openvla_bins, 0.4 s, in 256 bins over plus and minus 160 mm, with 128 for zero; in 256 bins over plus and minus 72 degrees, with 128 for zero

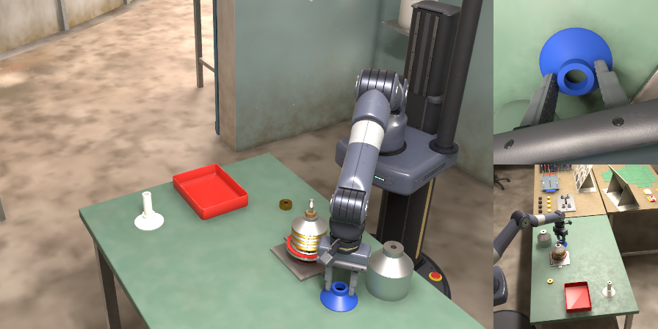R 215 280 1380, 0 86 51, -95 -17 27, 43. Camera 990, 0 -86 -52

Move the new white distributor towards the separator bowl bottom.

128 123 124 128 128 128 121
